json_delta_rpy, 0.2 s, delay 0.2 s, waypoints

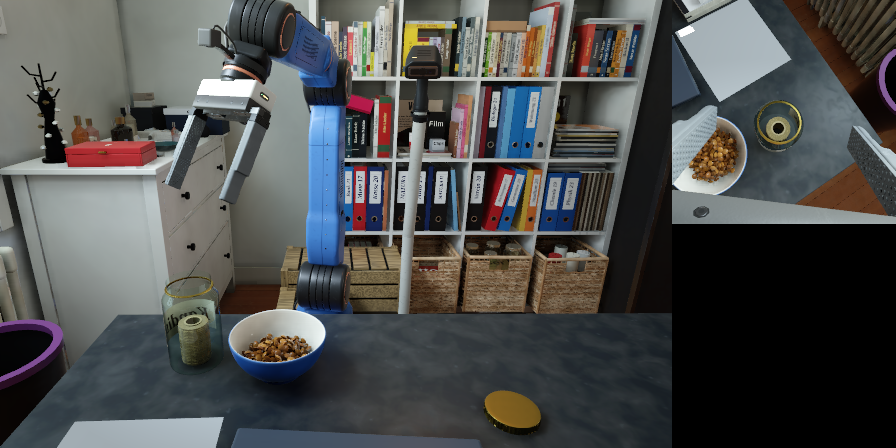R 793 -248 287, 40 -33 -86, -64 -77 0, 128. Camera 1440 -51 446, -95 1 -32, 1 100 0

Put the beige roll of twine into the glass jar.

{"arm": {"position": {"x": -3.0, "y": 1.8, "z": 8.7}, "rotation": {"roll": -0.1, "pitch": 0.4, "yaw": -0.1}}}
